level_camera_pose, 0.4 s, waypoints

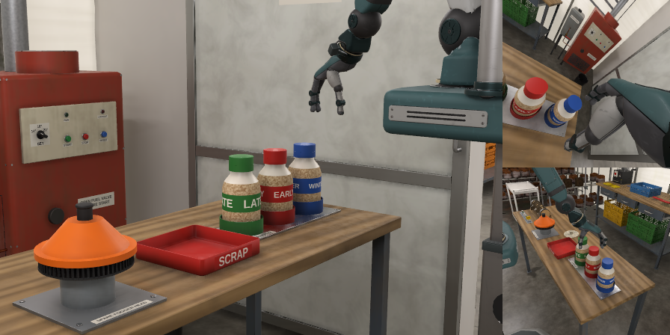R 189 144 1660, 0 100 0, -53 0 85, 85, tips 15 -4 124, 21 97 125, 4 97 125. Camera 430, 0 17 98, 100 0 0
R547536665500600500447500585085t500500500i500500500m500500500

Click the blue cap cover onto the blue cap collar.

done
